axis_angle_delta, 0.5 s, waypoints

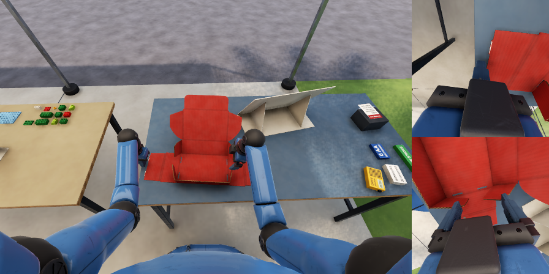R 530 -128 883, 22 19 -96, 97 -9 20, 93. L 541 315 803, 0 0 -100, -11 -99 0, 0. Base. Head 0 54. Camera 103 0 1634, 59 0 -81, 0 -100 0

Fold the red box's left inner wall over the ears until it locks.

right position: -1.5 0.4 -0.7; rotation: 0.04 0.97 0.23 11.6; gripper: 9.4
left position: -0.1 -0.9 -1.2; gripper: 0.0
base: 0.0 0.0 0.0
head: 0.1 0.0
